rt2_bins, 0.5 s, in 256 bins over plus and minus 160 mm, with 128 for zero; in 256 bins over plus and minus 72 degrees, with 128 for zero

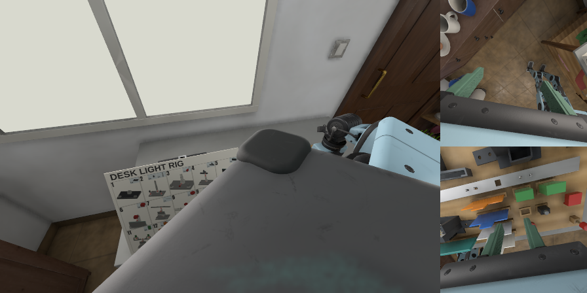R 53 -645 931, 0 0 -100, -58 -82 0, 39. L 347 479 1215, 0 0 -100, 0 -100 0, 110. Base. Head -49 43. Camera 78 -62 1440, 48 -55 -68, -75 -66 0

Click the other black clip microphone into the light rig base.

0 85 91 100 128 128 128 165 128 128 128 128 128 128 0 128 128 128 128 128
